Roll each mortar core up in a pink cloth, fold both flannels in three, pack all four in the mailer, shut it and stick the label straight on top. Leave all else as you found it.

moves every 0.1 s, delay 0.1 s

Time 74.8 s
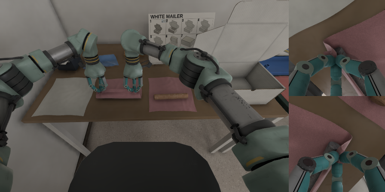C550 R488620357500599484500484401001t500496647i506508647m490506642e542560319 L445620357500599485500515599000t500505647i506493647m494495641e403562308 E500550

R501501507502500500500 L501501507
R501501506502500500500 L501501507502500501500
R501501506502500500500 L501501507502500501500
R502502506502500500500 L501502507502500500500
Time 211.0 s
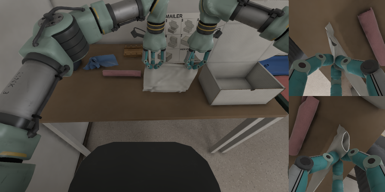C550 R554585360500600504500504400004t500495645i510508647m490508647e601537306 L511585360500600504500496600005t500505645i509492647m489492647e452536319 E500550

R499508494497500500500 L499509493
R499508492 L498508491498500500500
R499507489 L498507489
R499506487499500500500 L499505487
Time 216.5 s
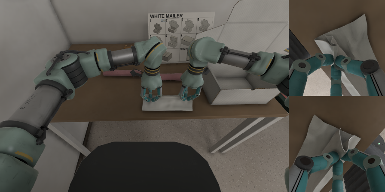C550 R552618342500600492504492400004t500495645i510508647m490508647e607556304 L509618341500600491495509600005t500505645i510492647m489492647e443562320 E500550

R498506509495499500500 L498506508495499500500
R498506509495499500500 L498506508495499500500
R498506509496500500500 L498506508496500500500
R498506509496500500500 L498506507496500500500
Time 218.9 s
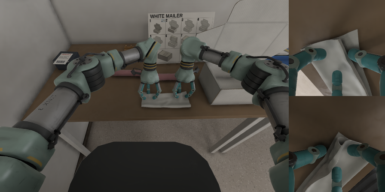C550 R550628355500596473507473404040t500473646i524513646m475514646e590562313 L507628352500596472493528596040t500529646i524486646m476486647e457564319 E500550

R499497501 L499497500
R499495501 L499495500
R499492500 L499492499
R499490499 L499490498
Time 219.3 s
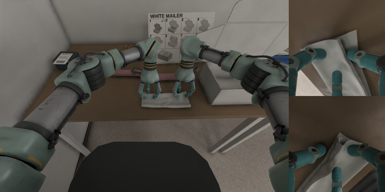C550 R550629360500596473507473404041t500471647i524514646m475514646e590564317 L508628357499596472493528596040t500528647i524486646m476486647e458565324 E500550

R500487497t500501500 L499487497
R500484496 L499484496
R499481496 L499481496
R499480496 L498481496
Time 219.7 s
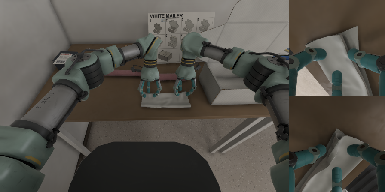C550 R551624359500596473507473404040t500472647i524514646m475514646e591561317 L508624356499596472493528596040t500528647i524486646m476486647e457562324 E500550

R499485497 L498486497
hold
L499497498
L499498498
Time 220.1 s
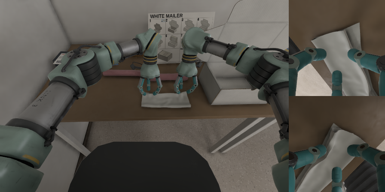C550 R550619354500596473507473404040t500472647i524514646m475514646e591556313 L507619352500596472493528596040t500528647i524486646m476486647e456558320 E500550

hold
R499498498t500497500i503502500m498501500 L498497498501500500500t500503500i503498500m498498500
R499493497502500500500 L494491499503497500500
R499487495505501500500 L489482500505494501500
R498479492509501500500 L482470501508490502500
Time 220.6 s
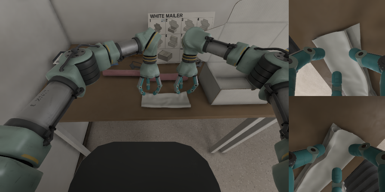C550 R550619358500597474507474404045t500470647i526515646m474515646e592558317 L507619356500597474491526596045t500531647i526485646m474485647e454559324 E500550

R496473488512502499500 L475462502511486503500m499500500
R496471487512502499500 L470461503512484503500e463483500
R494472486511502500500 L467464505511482503500
R493476487508502500500 L464471507509481502500
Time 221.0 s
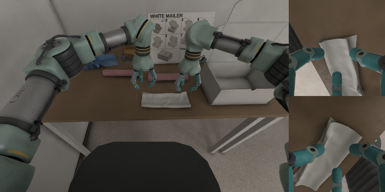C550 R550611355500599487504487401046t500469647i527515646m473515646e599553314 L498606358500599487474513596046t500531647i527485646m473485647e442553325 E500550

R492479488506502500500 L462475508508481501500
R490481488504502500500 L460480509508481500500
R488482488503501500500 L458482510507480500500
R485483487503501500500 L457483511507480500500
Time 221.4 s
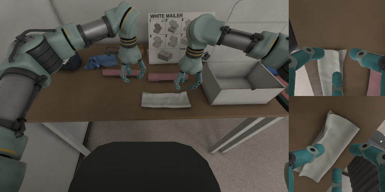C550 R547604352500600495502495400046t500469647i527515646m473515646e603548311 L485598362500600497452503588046t500531647i527484646m473485647e429549323 E500550

R483485487503501500500 L456484511506480500500
R482486488503501500500 L455487512506480499500
R482487488502501500500 L455489512506480499500
R482488488 L455490513506479499500
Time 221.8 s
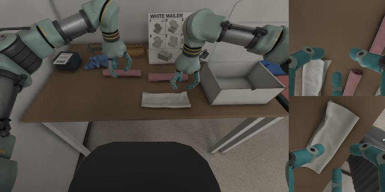C550 R541599348500600499501499400046t500469647i527515646m473515646e602543312 L470593366501600505432497573046t500531647i527484646m473485647e417547320 E500550

R482489487501501500500 L455492514506479499500
R483490486 L456494514506480499500e479506491
R484490486 L456496514506480499500
R484492485 L457498514506480498500
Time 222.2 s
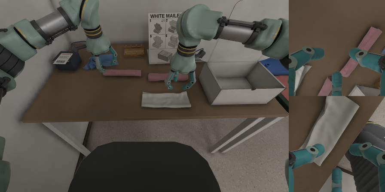C550 R535595344500600500500500400046t500469647i527515646m473515646e599539313 L454591372500599513416493554046t500531647i527484646m473485647e407547316 E500550

R485492485 L457499514507480497500
R485493484 L458499515507480497500
R486494484 L459499515507481496500
R488495486 L465499513506484496500
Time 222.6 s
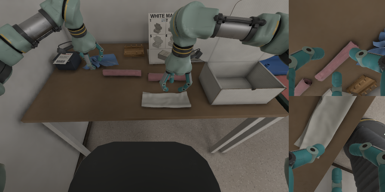C550 R530593339500600500500500400046t500469647i527515646m473515646e596536314 L439591378500598520405493531046t500531647i527484646m473485647e399550311 E500550

R491496489 L473499510505488497500
R495498493 L485498505503493499500
R498499496500500500500
L500498499501499500500
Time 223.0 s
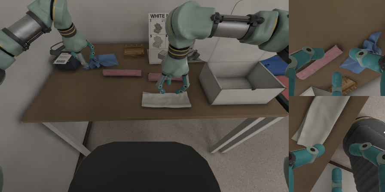C550 R527592336500600500500500400046t500469647i527515646m473515646e594534314 L430591382500597525402495517046t500531647i527484646m473485647e395552309 E500550

hold
hold
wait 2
R502499499
L502498499
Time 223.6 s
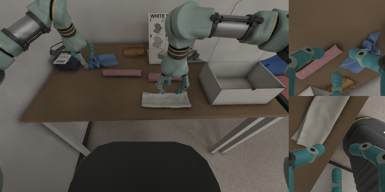C550 R527592335500600500500500400046t500469647i527515646m473515646e594534315 L430591382500597526402495517046t500531647i527484646m473485647e394552308 E500550

hold
hold
hold
hold
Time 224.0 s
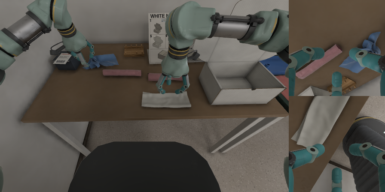C550 R527592335500600500500500400046t500469647i527515646m473515646e594534314 L430591382500597526402495517046t500531647i527484646m473485647e395552308 E500550

B507499500
B519497500
L502501502 B529495500
B534494500
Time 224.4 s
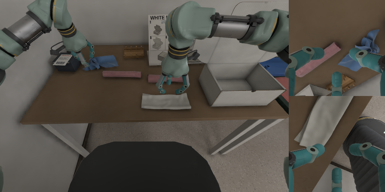C550 R527591338500600501500501400046t500469647i527515646m473515646e594535317 L431590385500596527402496517046t500531647i527484646m473485647e395552311 E500550

B534494500
B528495500
B515498500
hold
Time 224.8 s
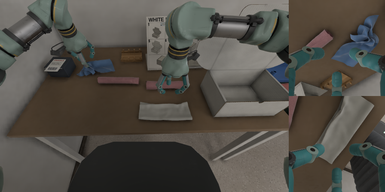C551 R525593335500600499500499400046t500469647i527515646m473515646e591534312 L428592382500597525402495517046t500531647i527484646m473485647e392552306 E500550

hold
hold
hold
hold
